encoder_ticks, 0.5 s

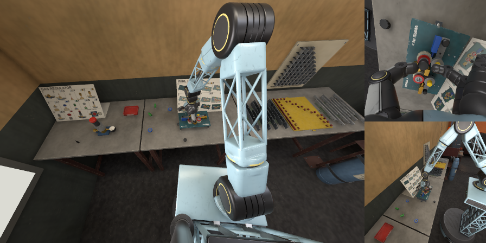R joints -14 38 6 116 -9 28 5, 604 185 961, -2 -1 -100, 93 37 -3, 29, tips 0 -28 158, 30 121 160, 0 25 160, -30 125 157. Torso joints 629. Base. Camera 11 209 1768, 56 4 -83, 7 -100 0
1890,2485,2117,3367,1951,2363,2100,29,0,-28,158,30,121,160,0,25,160,-30,125,157,629,0,0,2048

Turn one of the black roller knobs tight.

2013,2501,2279,3376,1701,2384,1570,29,0,-28,158,30,125,157,0,24,160,-30,125,157,629,0,0,2048
